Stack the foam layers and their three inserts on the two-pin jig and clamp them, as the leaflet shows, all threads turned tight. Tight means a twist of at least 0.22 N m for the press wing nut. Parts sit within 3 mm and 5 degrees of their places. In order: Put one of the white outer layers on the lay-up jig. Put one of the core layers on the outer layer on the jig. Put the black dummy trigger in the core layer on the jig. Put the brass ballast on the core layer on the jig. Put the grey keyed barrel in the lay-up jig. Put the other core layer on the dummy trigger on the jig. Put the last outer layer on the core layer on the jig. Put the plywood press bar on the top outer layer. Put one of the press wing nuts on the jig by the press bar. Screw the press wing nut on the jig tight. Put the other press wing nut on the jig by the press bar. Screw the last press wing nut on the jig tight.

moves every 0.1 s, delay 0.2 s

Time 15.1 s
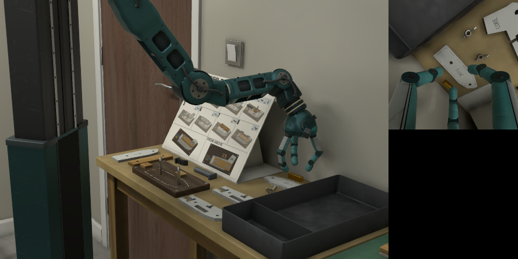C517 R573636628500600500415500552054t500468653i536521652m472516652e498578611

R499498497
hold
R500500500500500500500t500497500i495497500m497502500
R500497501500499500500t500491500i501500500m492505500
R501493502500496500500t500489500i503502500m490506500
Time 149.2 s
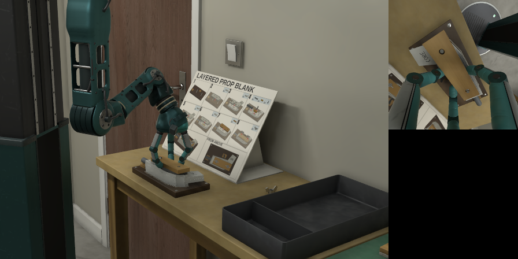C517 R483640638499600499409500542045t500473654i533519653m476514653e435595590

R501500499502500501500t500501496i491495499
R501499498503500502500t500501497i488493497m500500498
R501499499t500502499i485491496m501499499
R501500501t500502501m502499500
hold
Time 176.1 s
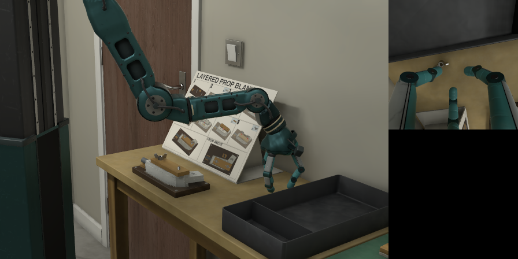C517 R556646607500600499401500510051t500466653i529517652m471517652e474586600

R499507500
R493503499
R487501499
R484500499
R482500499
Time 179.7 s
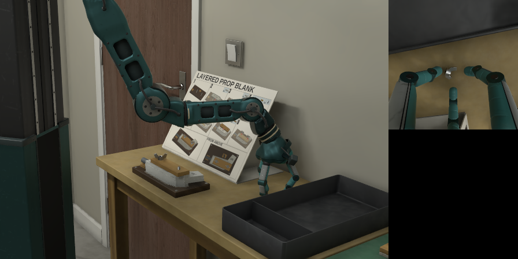C517 R554652610500600499401500510051t500466653i529517652m471517652e471587600

R494500500
R492500500
R490500500
R488500500
R488500499
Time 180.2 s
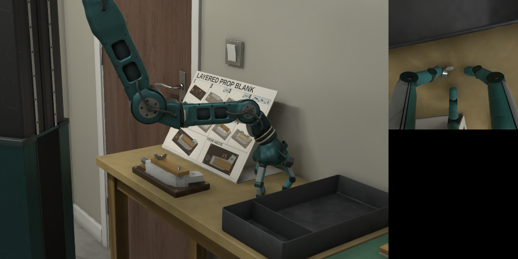C517 R551653610500600499401500510051t500465653i529517652m471517652e469589600

R488500499
R488500500
R488500500
R490500500
R493501500
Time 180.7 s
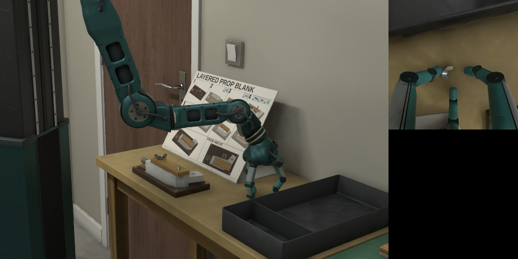C517 R544653610500600499401501510051t500465653i529517652m471517652e462591599

R496500500
hold
R501498500
R503493500
R503489500
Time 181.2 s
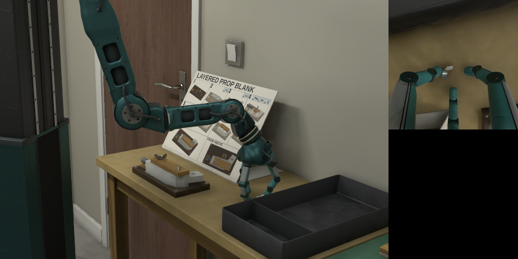C517 R541653610500600499401500510051t500465653i529517652m471517652e459592599

R502489500
R501491500
hold
hold
hold
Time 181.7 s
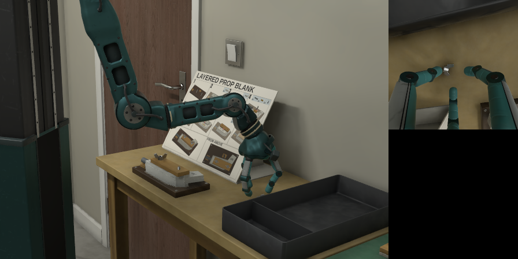C517 R542649610500600499401500510051t500466653i529517652m471517652e460592599

hold
hold
R503493501500502500500t500502499i497499499m502499499
R506486502500505500500t500507498i492495498m508496498
R513488504500510500500t500503499i497498499m503498499
R518493506500514500500t500506499i492496498m508496498
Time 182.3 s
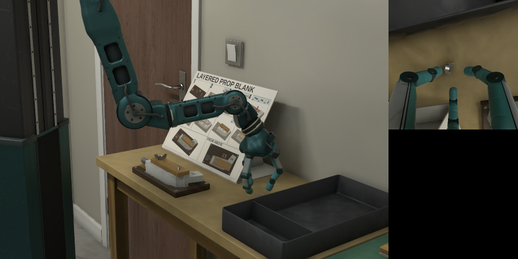C517 R543646610500600499401500513049t500466652i528516652m472516652e460591599

R521498507500516500500t500498501i504502501m496502501
R520501506500516500500
R515506505500513500500t500496501m495503502
R510509503500508500500
R505509501500504500500
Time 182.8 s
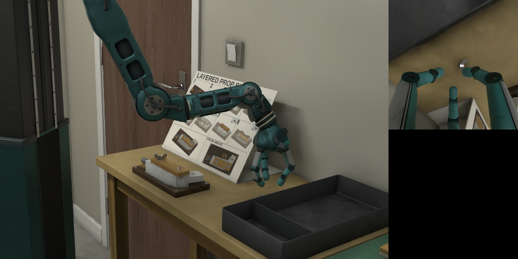C517 R553644613500600500408500538045t500469652i526515652m473515652e471587603

R501507500
hold
hold
hold
R500503500
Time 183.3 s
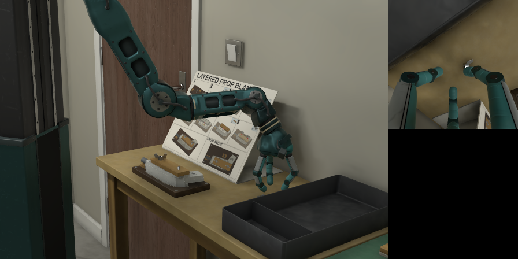C517 R554648614500600500410500544048t500468652i528516652m472516653e475585604

R500505500
R500505500
R500503500
R501501500
R503500501
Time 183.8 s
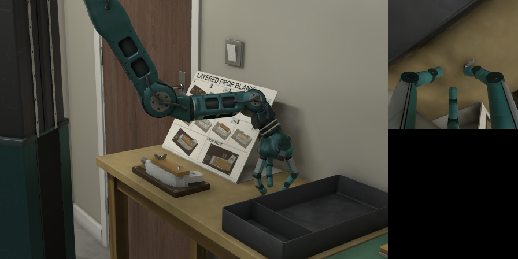C517 R554650614500600500410500543048t500468652i528516652m472516653e475585604

R503501500
R503501500
R503500500
R503500500
R503500500
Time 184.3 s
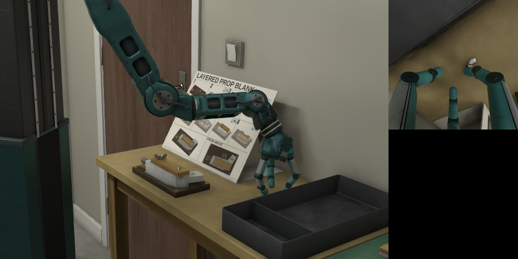C517 R556650614500600500410500543048t500468652i528516652m472516653e476585605

R503500500
R503501500
R502501501
R502501501
R502501500
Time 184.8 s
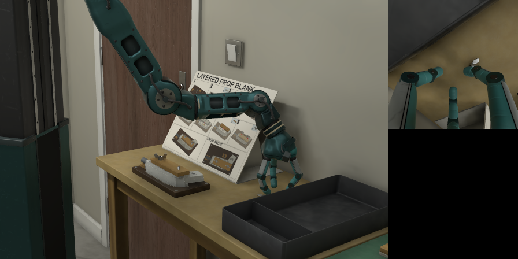C517 R557651614500600500410500543048t500468652i528516652m472516653e478584605

R503501500
R503501500
R503501500
R503501500
R505500500
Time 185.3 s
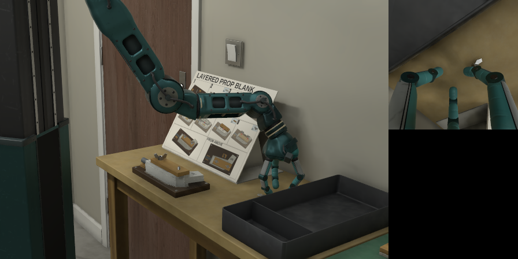C517 R559651614500600500410500543048t500468652i528516652m472516653e480583605

R506497500
R505491501
R503487501
R501484500
R500484500
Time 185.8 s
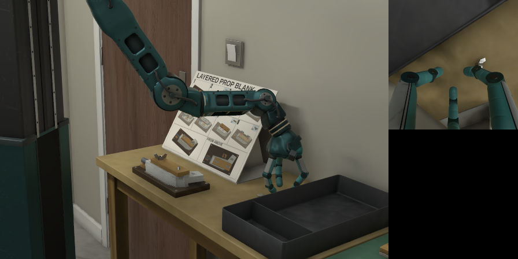C517 R561649614500600500410500543048t500468652i528516652m472516653e482581606

R499490500
hold
R500500500
hold
hold
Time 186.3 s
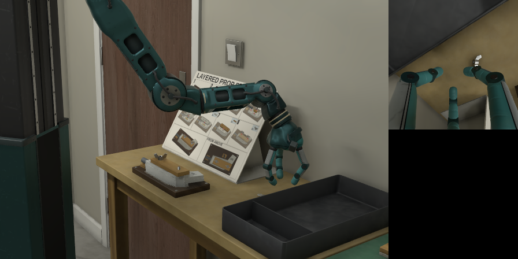C517 R561644614500600500410500543048t500468652i528516652m472516653e482582606

hold
R496500498500505500500
R492501497500510500500
R489502496500513500500
R488502494500516500500
R487503494500518500500
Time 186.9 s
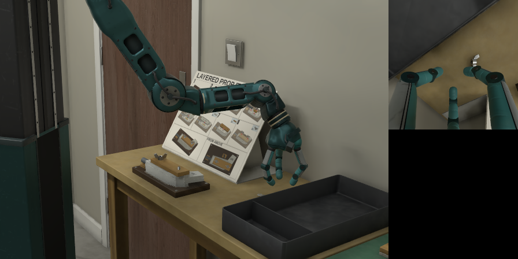C517 R560644614500600500413500550048t500468652i528516652m472516653e481582606

R486502494500519500500
R486502494500519500500
R487502494500518501500
R488502495500516501500
R489502495499514500500
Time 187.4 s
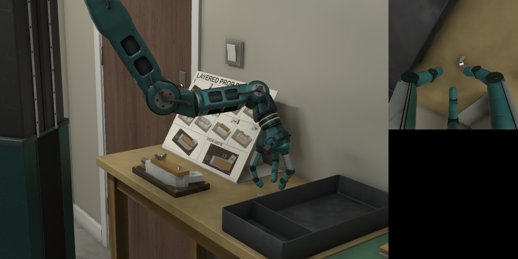C517 R552645610500600500435500576048t500468652i528516652m472516653e477584606

R492501497499510500500
R496500498500506501500
hold
hold
R500500500
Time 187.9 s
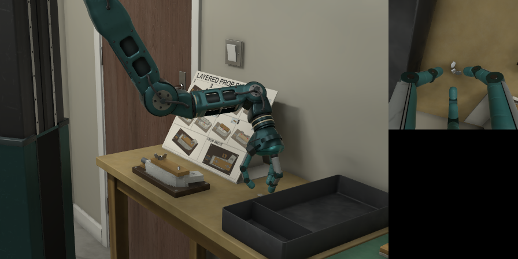C517 R547646608500600500454500589048t500468652i528516652m472516653e476585606

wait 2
Rt500510502i504502500m507496501
hold
Rt500511501m507496501
Rt500512499m508495500
Rm509495499
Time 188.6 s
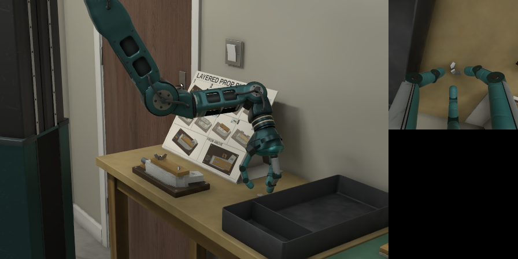C517 R547646608499600500454500589042t500474654i530517652m476514653e476585606

Rt500506499m508495499
hold
hold
hold
R499504500500498500500
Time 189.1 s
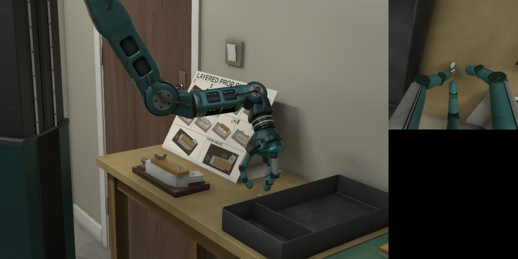C517 R547646608499600500454500589027t500486653i532518652m487508653e476585606

R498508499500497500500
R498509499500498500500
R499508499
R500506500
R500504500
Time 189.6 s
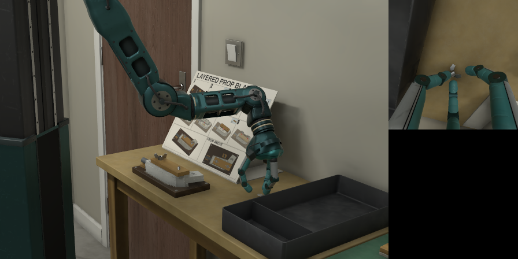C517 R547649608500600500451500587027t500486653i532518652m488507653e475585605

R500502500
R500502500
hold
R500500500
hold
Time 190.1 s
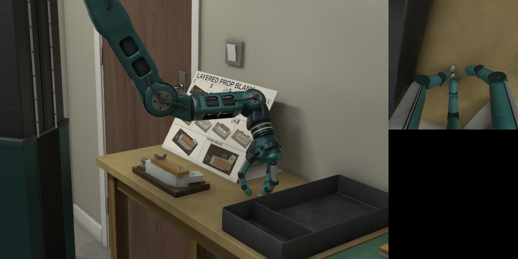C517 R547651608500600500452500587027t500486653i532518652m488507653e476585605

hold
Rt500504500m503498500
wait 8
R500501500
R500503500
Rm501499500
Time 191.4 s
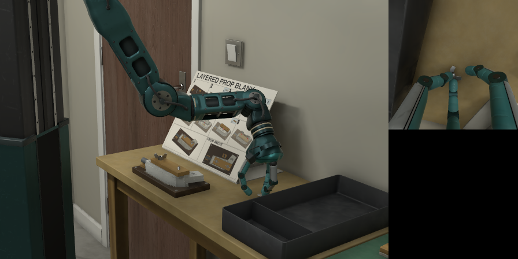C517 R547651608500600500452500587022t500490653i532518652m490506653e476585605

Rm502499499
hold
Rt500499499m503499499
hold
R500502499
R502502499
R502502499t500501501
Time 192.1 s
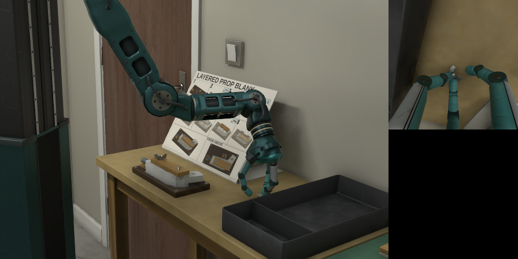C517 R547651608500600500452500587022t500489652i532518652m491505652e476585605

R503502499
R503502499t500502501m499500500
R504503498t500502501m498501501
R504503499t500502501m496502502
R503503500t500501500m496503502
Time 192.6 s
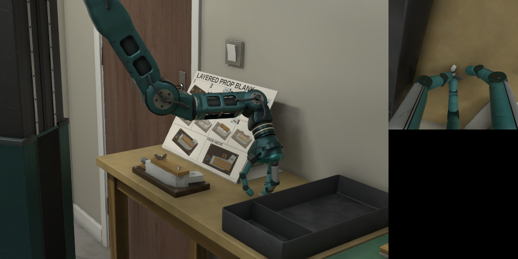C517 R548651608500600500451500587020t500490653i532518652m493504652e477584606

R501504500t500500499m496502502
R501503500t500498498
R501503500t500497497m500500501
R502503500t500496498m503498499
R502502500m506497497
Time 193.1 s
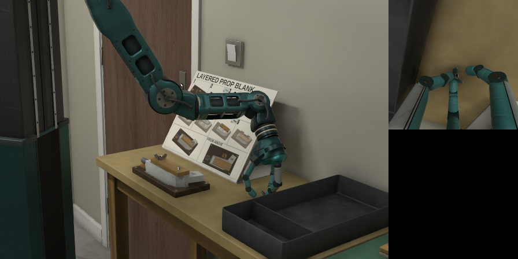C517 R550652608500600500452500587023t500491652i532518652m488507654e479583606

R502502500t500498502m508495495
R502502500t500501502m508495494
R502501500t500504502
R502500500t500503501m499501501
R503500500t500502500m496503503
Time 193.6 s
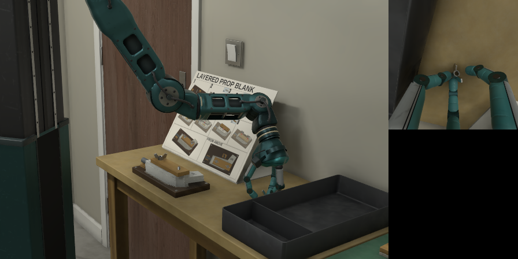C517 R551653608499600500451500587020t500487652i532518652m495503650e480582606

Rm495503503
hold
Rm498501501
R501499500
R503498500
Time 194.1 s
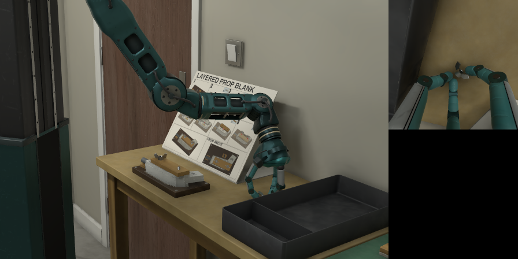C517 R552653608499600500452500587021t500490653i532518652m492505652e481582606

R503495500
R501493500
R499490500
R498488500
R499489500
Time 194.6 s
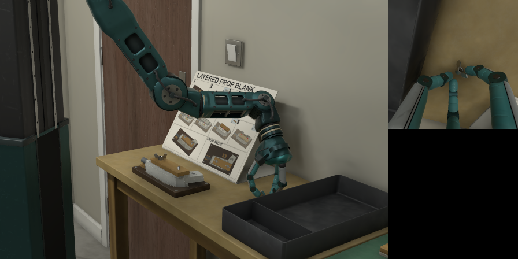C517 R553651608500600500452500588021t500490653i532518652m491505652e482581606

R499492500
R499495500
hold
hold
hold
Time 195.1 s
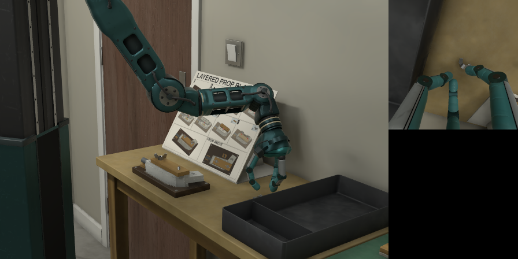C517 R552646608500600500452500588021t500490653i532518652m491505652e480582606

hold
R498500500500496500500
R497500500500492500500
R495500500500489500500
R494499500500486500500
R492500500500485500500
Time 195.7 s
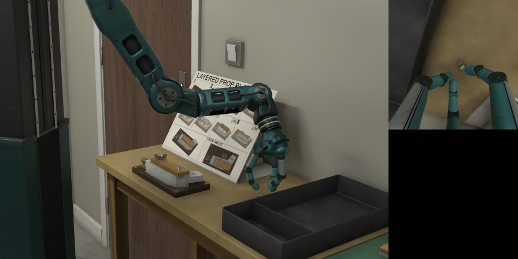C517 R551647608499600500446500584021t500490653i532518652m491505652e479583606

R493500500501485499500
R494500500501486499500
R495500500500489500500
R497500500500493500500
R499500500500496500500
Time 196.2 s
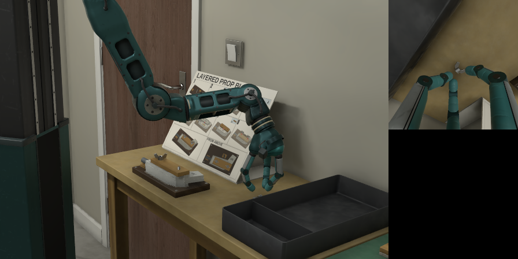C517 R548646608500600500426500567021t500490653i532518652m491505652e471587603

hold
hold
hold
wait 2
R495505499500498500500
R492509498500495500500
